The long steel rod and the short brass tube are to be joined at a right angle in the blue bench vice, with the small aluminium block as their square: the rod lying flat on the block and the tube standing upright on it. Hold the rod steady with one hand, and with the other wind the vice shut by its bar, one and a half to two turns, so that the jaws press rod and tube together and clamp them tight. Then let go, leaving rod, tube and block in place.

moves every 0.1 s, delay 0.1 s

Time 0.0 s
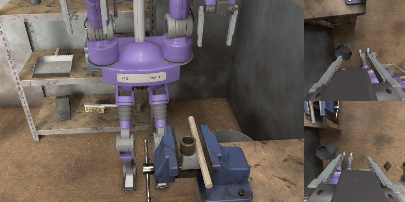C536 R458579430500600500400500493080e446560518 L547602459500600500400500493080e529545561

hold
R500503497497498498500 L499500497499500501500
R501509493493495495500 L498501493497499502500
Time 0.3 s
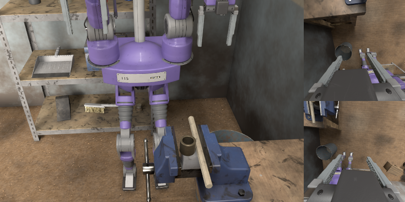C536 R458580430501600498400501492080e446559520 L547602459499600499400499493080e529545561

R501515489490493492500 L496502489495499502500
R501520485488492491500 L494503485494499503500
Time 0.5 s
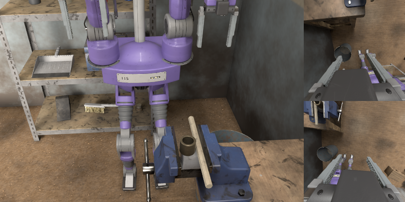C536 R459583427507599491401506486080e444555527 L546602456498600496400497492080e529545561

R501523483487491491500 L494504481494499503500
R502524482487491490500 L494505481494499503500
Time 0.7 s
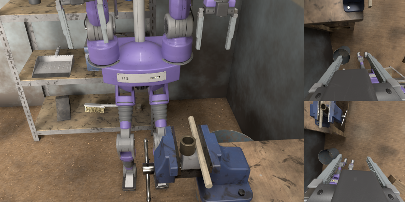C536 R459588424515597483403511479080e442551533 L545603452495600491401495491080e529545560

R502523483488491490500 L494504481494499504500
R502523483488491491460 L494504482494499504500
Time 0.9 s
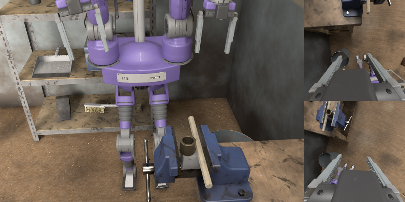C536 R459593420524594475406516471080e441550537 L544604448493599487401491491080e529546558

R503523483487491491460 L494504482493499503500
R503522483487491490460 L494504481493499503500
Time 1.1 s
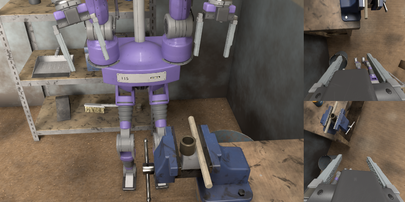C536 R460599416532589468409520463069e440549539 L542605444491598482401489491080e529546558

R504522484487491490460 L494505482494499503500
R504522483488492490460 L494505482494498504500
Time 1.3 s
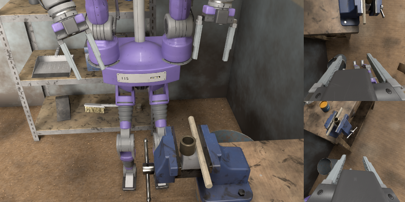C536 R461603412542583463414523454041e440549540 L541606440489597477401486490080e530546557

R504522483488492491460 L494505482494498504500
R505521483487491491500 L494505482494499503500
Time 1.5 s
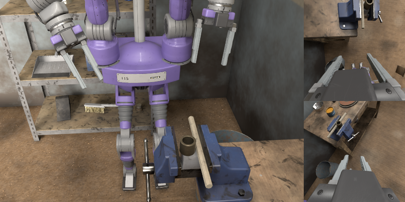C536 R462608409550576458419524447023e439549538 L540607436486595473402483489080e530546555

R505521484487491490500 L494505482494499503500
R506521484488491490500 L494505482493499504500
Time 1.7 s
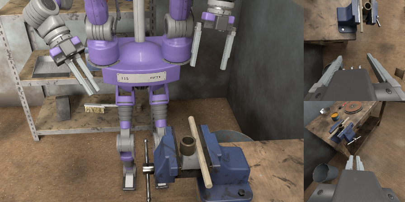C536 R464614404560565454426525437000e438551535 L538608431484593467403479490080e530547554

R506521484488491491500 L494506482493499503500
R508520484487491491500 L494506482494499503500
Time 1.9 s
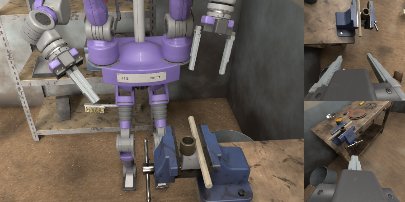C536 R465618401566559453431524432000e437553530 L537609428482591463403477490080e530547553

R509520484487491490500 L493506483494499504500
R509520484488491490500 L494507483494499503500
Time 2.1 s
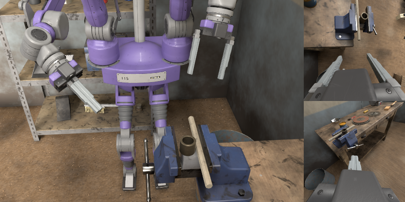C536 R467622398573549453437522425000e436556524 L536610424480589459404474490080e530547552

R510519485488491491500 L494507483494499503500
R512518484488491491500 L494507483494499504500
